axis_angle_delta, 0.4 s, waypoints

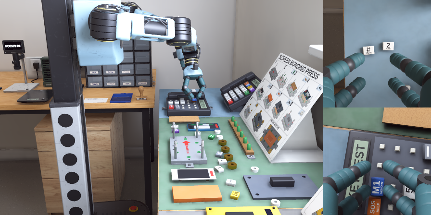R 428 31 66, 1 -46 -89, -100 -2 0, 14, tips 19 -15 131, 19 15 131, -19 15 131, -19 -16 131. L 459 299 111, 30 -4 -95, -13 -99 0, 30, tips 19 23 131, 19 -23 131, -19 -24 131, -19 23 131. Base. Camera 110 -1344 501, 12 94 -33, 99 -13 -2

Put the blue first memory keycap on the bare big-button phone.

right position: 0.1 -0.3 -1.3; rotation: 0.81 0.39 -0.45 7.9; gripper: 1.3; thumb: 0.0 0.0 0.0; index: 0.0 0.0 0.0; middle: 0.0 -0.7 -0.2; ring: 0.0 0.7 -0.3
left position: 0.0 -0.1 0.0; rotation: 0.02 -0.98 0.17 0.8; gripper: 3.1; thumb: 0.0 -0.1 0.0; index: 0.0 0.0 0.0; middle: 0.0 0.0 0.0; ring: 0.0 0.0 0.0
base: 0.0 0.0 0.0
